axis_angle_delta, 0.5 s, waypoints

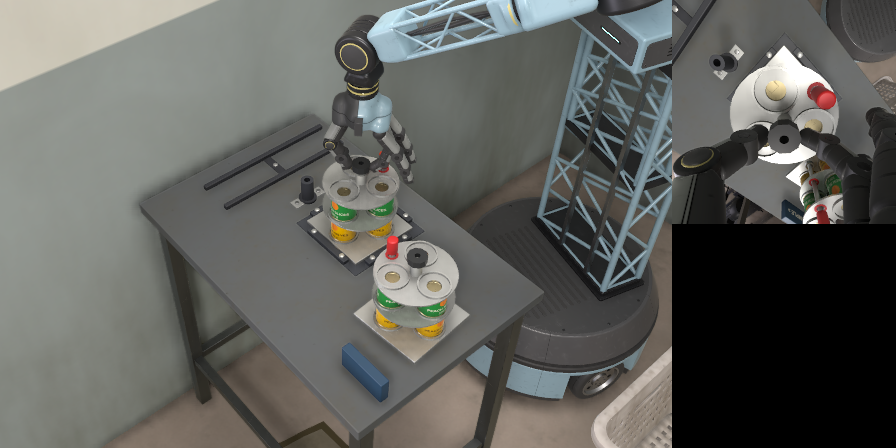R 670 72 191, 0 0 -100, -85 53 0, 32, tips 0 -29 176, 30 98 175, 0 27 178, -30 98 175. Base. Camera 1225 1204 1324, -28 -63 -72, -91 41 0

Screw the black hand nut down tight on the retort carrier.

position: 0.0 -0.1 0.2; rotation: 0.00 0.00 1.00 35.5; gripper: 4.0; thumb: 0.0 -0.6 0.0; index: 0.0 0.3 -0.1; middle: 0.0 0.5 0.0; ring: 0.0 0.4 -0.1
base: 0.1 0.0 0.0
